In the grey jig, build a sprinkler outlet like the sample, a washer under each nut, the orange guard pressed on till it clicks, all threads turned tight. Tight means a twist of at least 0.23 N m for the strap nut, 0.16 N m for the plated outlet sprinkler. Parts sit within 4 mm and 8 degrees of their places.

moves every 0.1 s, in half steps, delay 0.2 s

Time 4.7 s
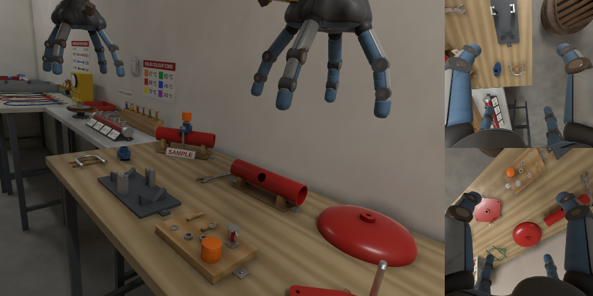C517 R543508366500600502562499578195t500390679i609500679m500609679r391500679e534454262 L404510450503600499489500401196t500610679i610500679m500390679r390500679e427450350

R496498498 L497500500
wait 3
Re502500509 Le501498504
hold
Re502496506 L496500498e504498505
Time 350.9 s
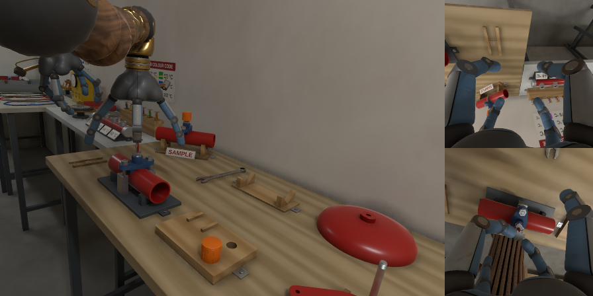C517 R451551421500600500525500403022t500479662i615500677m500520662r384500677e457488317 L383538480518591538402519501110t500565679i564500679m500435679r435500678e414463360

R498498501500514500500e453512508
R497498500502514499500e452510506
R496496501502514499500e452510506
R497498500502516499500e453510511
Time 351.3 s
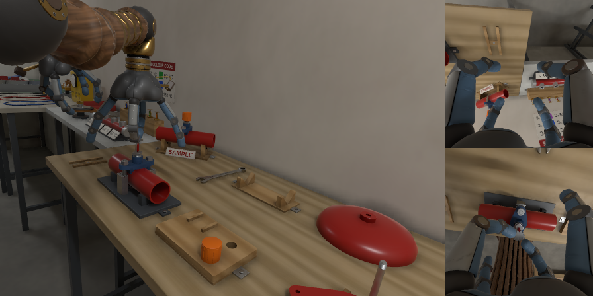C517 R452551421500600500512500401022t500479662i615500677m500520662r384500677e449490317 L384538480518591538402519501110t500565679i564500679m500435679r435500678e414463360

R497498500500514497500e457506510
R497496502500512497500e461502512
R497498500500512500500e466502511
R498498497500510500500e472502509
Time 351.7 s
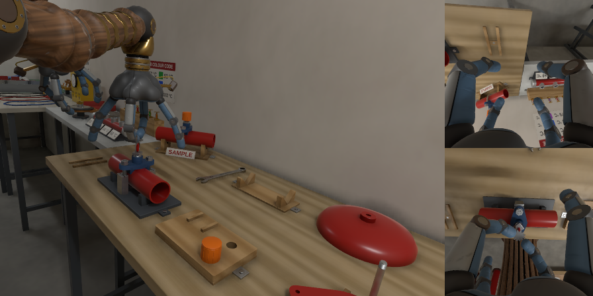C517 R451551421500600500501500400022t500479662i615500677m500520662r384500677e438492318 L383538480518591538402519501110t500565679i564500679m500435679r435500678e414463360

R498500497500506500500e480502507
Re489500506
R498500497500502497500
hold
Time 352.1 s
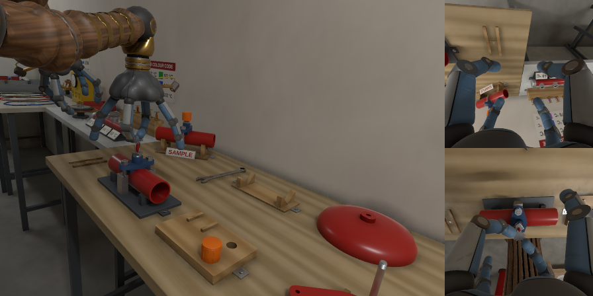C517 R451551421500600500494500400022t500479662i615500677m500520662r384500677e431493319 L383538480518591538402519501110t500565679i564500679m500435679r435500678e414463360

R499500498500500500500
hold
hold
Rt500504498m500495497
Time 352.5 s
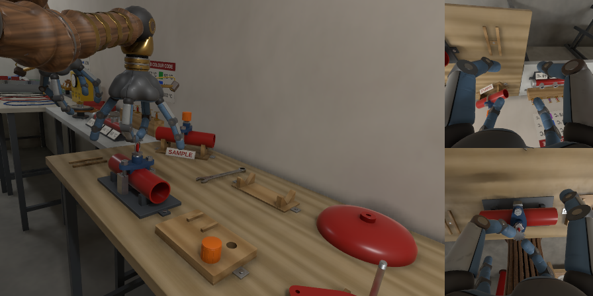C517 R451551421500600500493500400022t500478662i615500677m500520662r384500677e430493319 L383538480518591538402519501110t500565679i564500679m500435679r435500678e414463360

R498500497500494500500t500501500m500499500
R498502497500462500500t500499500m500501500
R499506498500428500500t500498500m500502500
R497506500500410500500t500497500m500503500
R499504498500406500500t500497500m500504500
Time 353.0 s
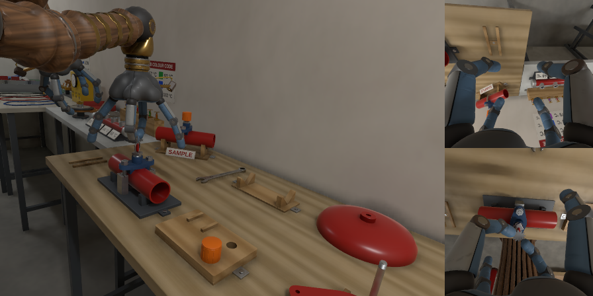C517 R451551421500600500514500401023t500478662i615500677m500520662r384500677e431493319 L383538480518591538402519501110t500565679i564500679m500435679r435500678e414463360

R499504498500406500500t500494500i511500494m501508500r489500494
R499506498500406500500t500496500i517500491r481500489
R499506498500406500500i517500490m500504501r480500488
R499504498500406500500i516500490r482500488
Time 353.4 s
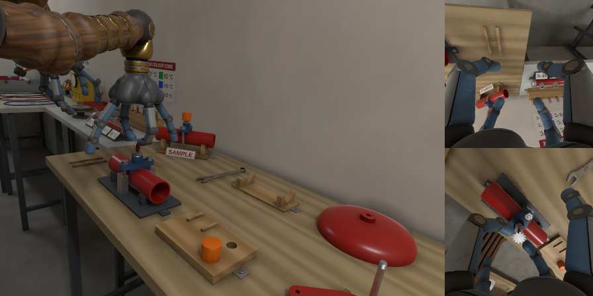C517 R451553421501600500576499435034t500472662i621500674m500526662r379500674e432493319 L383538480518591538402519501110t500565679i564500679m500435679r435500678e414463360

R499504498500406500500i513500490r489500492
R499504498498406501500i510500492r493500494
R499506498498406501500i506500495r496500496
R499506498500406500500
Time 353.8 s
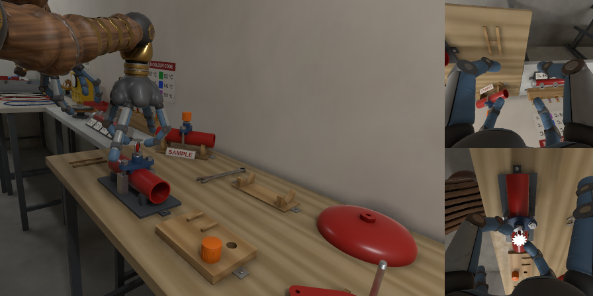C517 R451554421501600500600499503038t500471663i641500662m500529663r358500661e432493318 L383538480518591538402519501110t500565679i564500679m500435679r435500678e414463360

R499506498500406500500i501500499
R499504498500406500500
R499504498500406500500
R499504498500406500500
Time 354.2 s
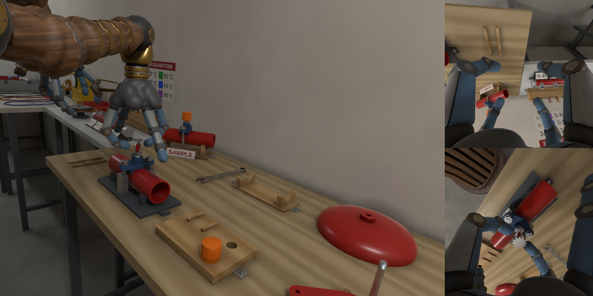C517 R451556421501600500571500570038t500471663i645500658m500529663r355500658e434493318 L383538480518591538402519501110t500565679i564500679m500435679r435500678e414463360

R499506498498406501500
R499506498498406501500
R500504497500406500500
R499504498500406500500
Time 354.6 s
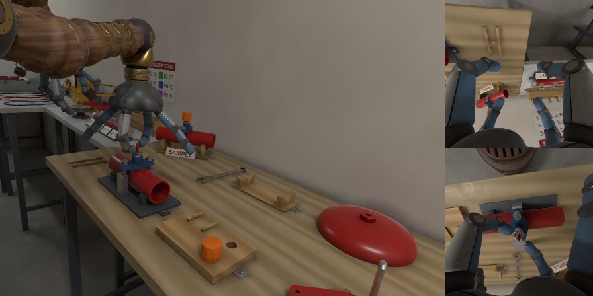C517 R451558421500600499505501600038t500471663i646500658m500529663r354500657e435493318 L383538480518591538402519501110t500565679i564500679m500435679r435500678e414463360

R499506498500406500500
R499506498500406500500
R499504498500406500500
R499502498500422500500
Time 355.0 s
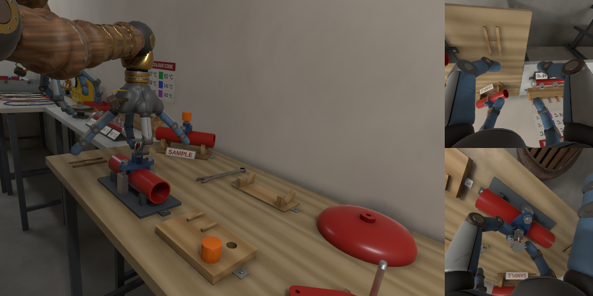C517 R451559421500600499436501577038t500471663i646500658m500529663r354500657e437493318 L383538480518591538402519501110t500565679i564500679m500435679r435500678e414463360

R499502498500446500500
R498502497500466500500
R498500497500482500500
R499498498500492500500
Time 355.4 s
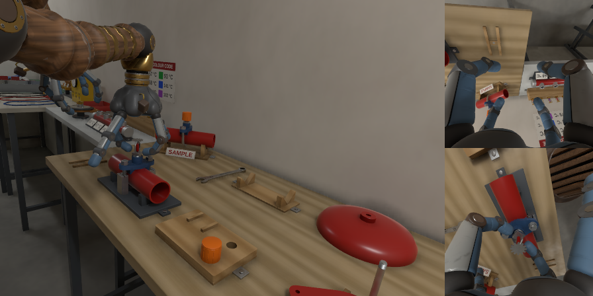C517 R451560421500600499406501534038t500471663i646500658m500529663r354500657e438492318 L383538480518591538402519501110t500565679i564500679m500435679r435500678e414463360

hold
hold
R499500498500500500500m500499500
R498500497500498500500t500506500m500494500
Rt500512500m500488500
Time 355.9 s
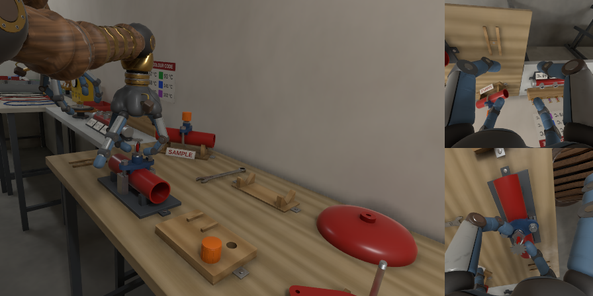C517 R451560421500600499404500528038t500471663i646500658m500529663r354500657e438492318 L383538480518591538402519501110t500565679i564500679m500435679r435500678e414463360

Rt500512500m500488500
Rt500500499m500498499
Rt500502498i498500502m500494496r502500502
R499498498502508499500t500504498i494500505m500494496r504500504
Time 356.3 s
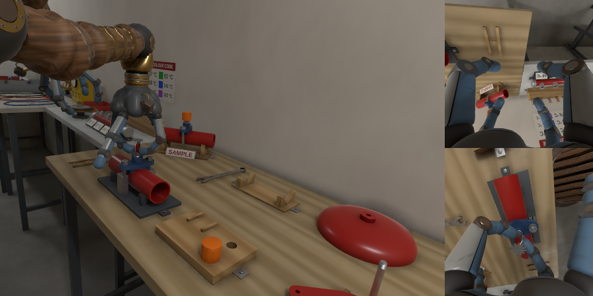C517 R451560421500600499404501527016t500482663i646500658m500518664r354500657e438492317 L383538480518591538402519501110t500565679i564500679m500435679r435500678e414463360

R499498498502536499500i492500506m500493497r506500505
R499498498500568500500t500504498i492500506r508500506
R499500498500586500500t500504497i492500506m500492495r508500506
R499500498500592500500t500505497i493500505r508500506
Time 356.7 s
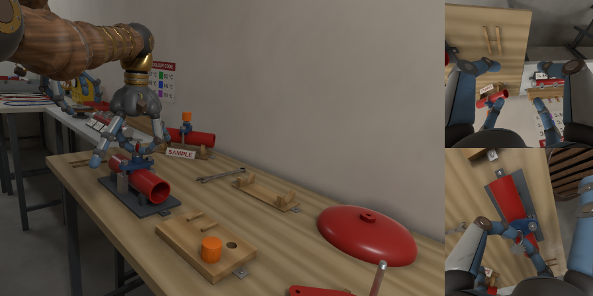C517 R451560421501600500411501546015t500483662i639500663m500517662r359500662e438493317 L383538480518591538402519501110t500565679i564500679m500435679r435500678e414463360

R499500498500596500500i492500505m501491494r508500505
R500500497502596499500t500506496i492500505m501490493r508500505
R500500497502596499500i492500505m501489493r508500505
R500500497500596500500i492500504m501488492r507500504
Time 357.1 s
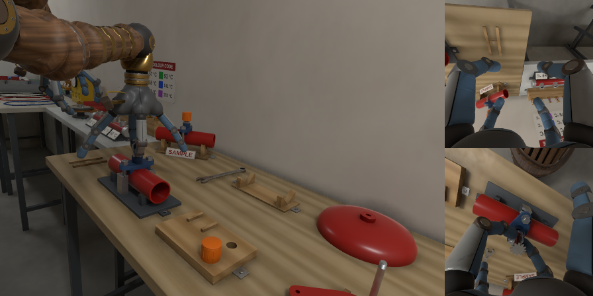C517 R451560421500600499464501593014t500483662i630500669m499517662r369500669e436493318 L383538480518591538402519501110t500565679i564500679m500435679r435500678e414463360

R500500497500596500500t500507495i492500504r508500504
R500500497500594500500i493500503m501487491r508500504
R499500496500594500500
R499500496502594499500
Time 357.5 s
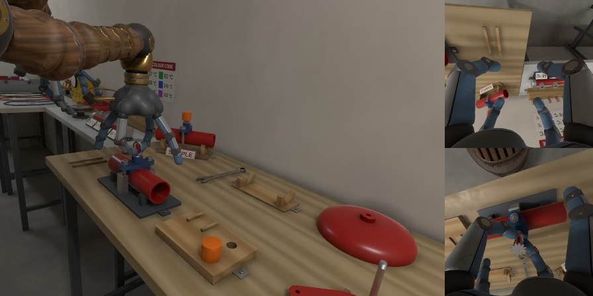C517 R451560421500600499537500593014t500483662i620500675m500517663r379500674e434493318 L383538480518591538402519501110t500565679i564500679m500435679r435500678e414463360

R499500496502592499500i498500501r503500501
R501500494500592500500
R499500496500592500500
R498500494500592500500
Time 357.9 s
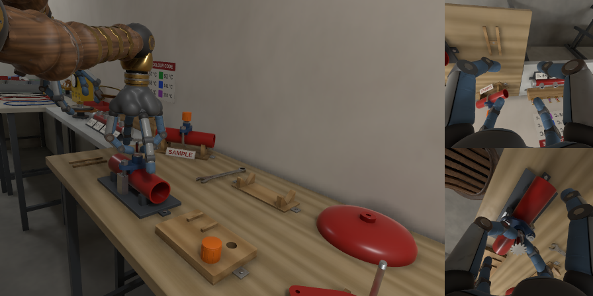C517 R451560421501600500590500544014t500483662i617500676m500517663r384500676e433493318 L383538480518591538402519501110t500565679i564500679m500435679r435500678e414463360

R498500494500592500500
R498500494502592499500
R498500494502590499500
R498500494500590500500
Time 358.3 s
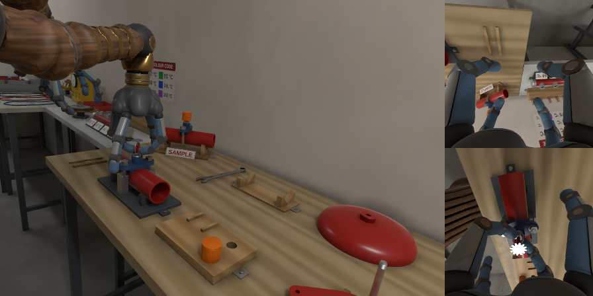C517 R451560421500600499597500474014t500483662i616500677m500517663r385500677e431493319 L383538480518591538402519501110t500565679i564500679m500435679r435500678e414463360

R498500497500592500500
R498500497500592500500
R498500497500590500500
R498500497500578500500
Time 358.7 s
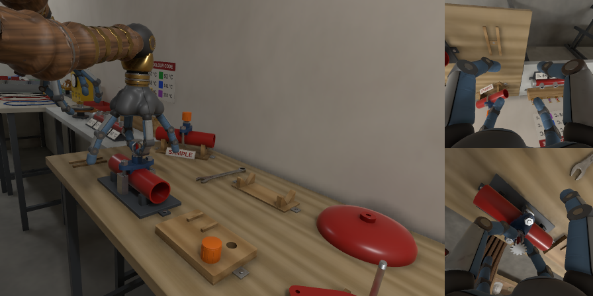C517 R452560421500600500556500417014t500483662i616500677m500517663r385500677e430493319 L383538480518591538402519501110t500565679i564500679m500435679r435500678e414463360

R498500497500564500500
R498500497500544500500
R498500497500524500500
R496500498500512500500
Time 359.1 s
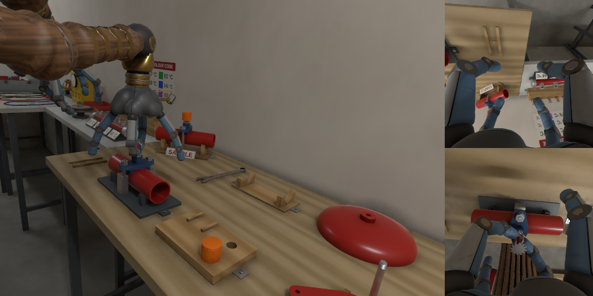C517 R452560421500600500503500400014t500483662i616500677m500517663r385500677e429493319 L383538480518591538402519501110t500565679i564500679m500435679r435500678e414463360

R496500498500506500500
hold
hold
R496500498500500500500t500504497m500492495
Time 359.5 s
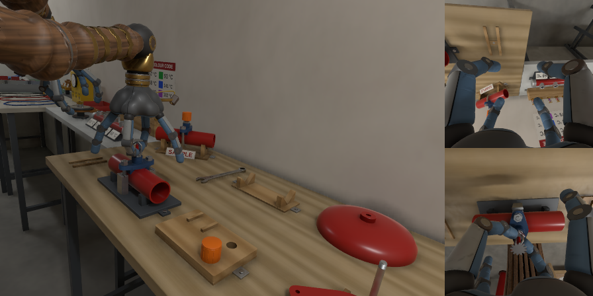C517 R452560421500600500493500400014t500483662i616500677m500517663r385500677e429493319 L383538480518591538402519501110t500565679i564500679m500435679r435500678e414463360

Rt500501499m500499499
Rt500499500m500501500
R498500497500492500500t500498500m500502500
R499500498500462500500t500497500m500503500
R499498498500430500500t500497500m500504500
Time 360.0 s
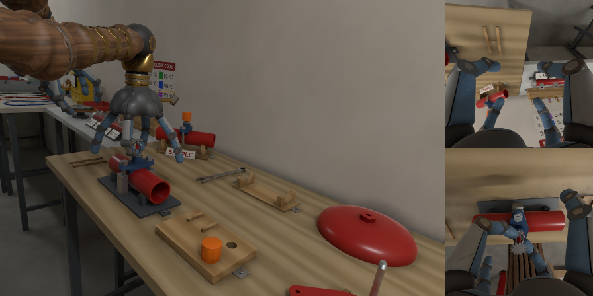C517 R451560421500600500494500400015t500482662i616500677m500517662r385500677e429493319 L383538480518591538402519501110t500565679i564500679m500435679r435500678e414463360

R499498498500414500500t500493500i511500494m500508500r489500495
R499498498500410500500t500493500i520500489m500508500r483500491
R499498498500408500500r479500488
R499498498500408500500t500498501i514500491r482500487
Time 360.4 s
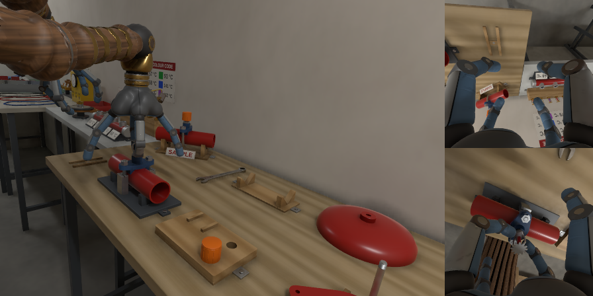C517 R451560421500600499546499411027t500476662i621500674m500523662r379500674e430493319 L383538480518591538402519501110t500565679i564500679m500435679r435500678e414463360

R500498497500408500500i512500491r487500490
R500498500500408500500r492500494
R499500498500410500500i506500495r495500497
R500500497500410500500
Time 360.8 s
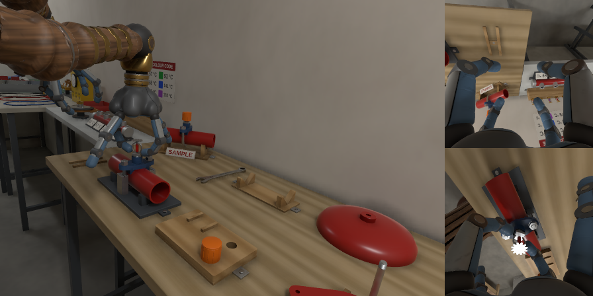C517 R451560421501600500593499464035t500473663i641500661m500527662r357500660e430493318 L383538480518591538402519501110t500565679i564500679m500435679r435500678e414463360

R499498498500408500500e516498501
R499498498498408501500i501500499
R500498497498408501500r499500499
R499500498500408500500
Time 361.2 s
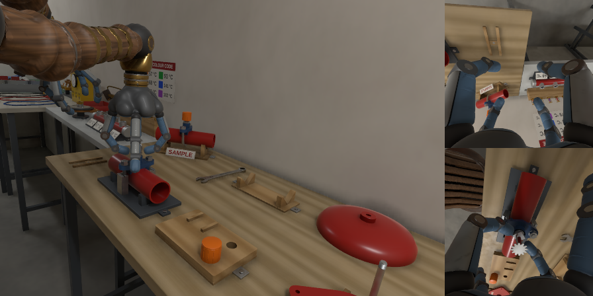C517 R451560421501600500594499535035t500473663i645500658m500527662r355500659e432493318 L383538480518591538402519501110t500565679i564500679m500435679r435500678e414463360

R499500498500410500500
R498498497498410501500r498500498
R499498498500408500500
R499500498500408500500
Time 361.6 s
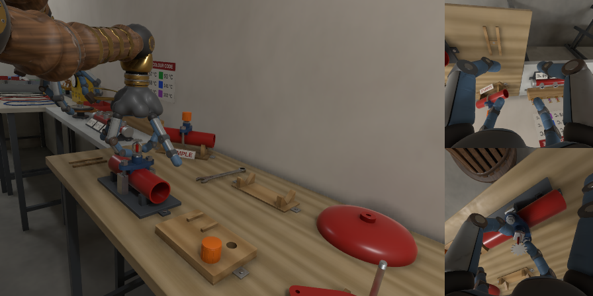C517 R451560421501600500548500588035t500473663i646500658m500527662r356500659e434493318 L383538480518591538402519501110t500565679i564500679m500435679r435500678e414463360

R499498498500408500500
R499498498500408500500
R499498498500408500500
R499498498498408501500
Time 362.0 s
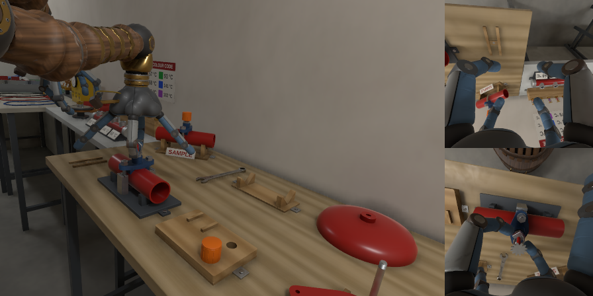C517 R451560421500600500478500597035t500473663i646500658m500527662r356500659e435493317 L383538480518591538402519501110t500565679i564500679m500435679r435500678e414463360

R499498498500406500500
R499500498500404500500
R499500498500404500500
R499498498500406500500
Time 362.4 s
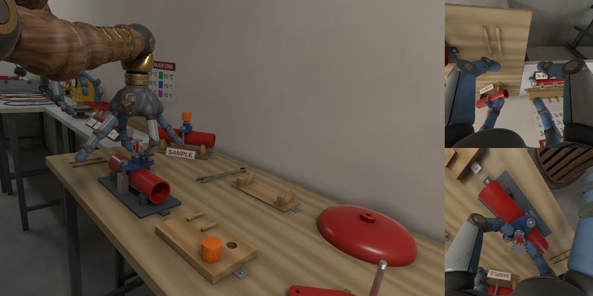C517 R451560421500600500418500557035t500473663i646500658m500527662r356500659e437493317 L383538480518591538402519501110t500565679i564500679m500435679r435500678e414463360

R499498498500406500500
R499498498500404500500
R498498497500404500500
R499498496500404500500
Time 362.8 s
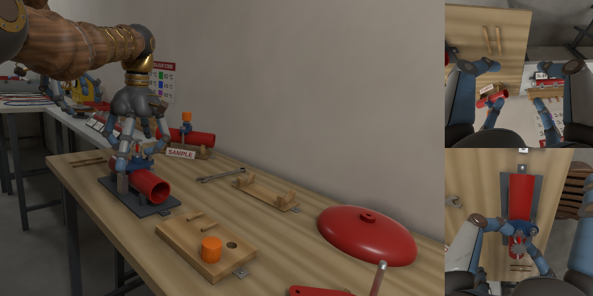C517 R451560421500600500401500486035t500473663i646500658m500527662r356500659e439492317 L383538480518591538402519501110t500565679i564500679m500435679r435500678e414463360

R499498498500404500500e524494502
R500498500500404500500
R500500497500420500500
R498500497500448500500
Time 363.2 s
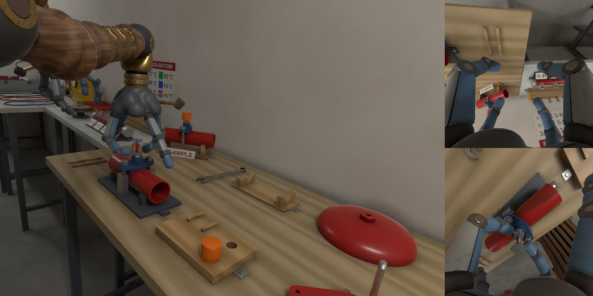C517 R451560421501600500438500422035t500473663i646500658m500527662r356500659e442492317 L383538480518591538402519501110t500565679i564500679m500435679r435500678e414463360

R499498498500470500500
R499498498500484500500
R499498498500494500500
R499498498500498500500
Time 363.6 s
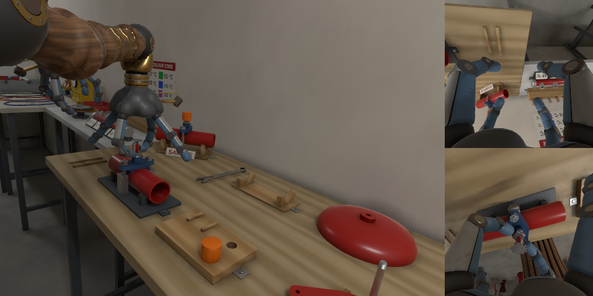C517 R451560421501600500471500404035t500473663i646500658m500527662r356500659e444491317 L383538480518591538402519501110t500565679i564500679m500435679r435500678e414463360

R499498498500498500500
hold
hold
R500500497t500504500m500497501r498500498
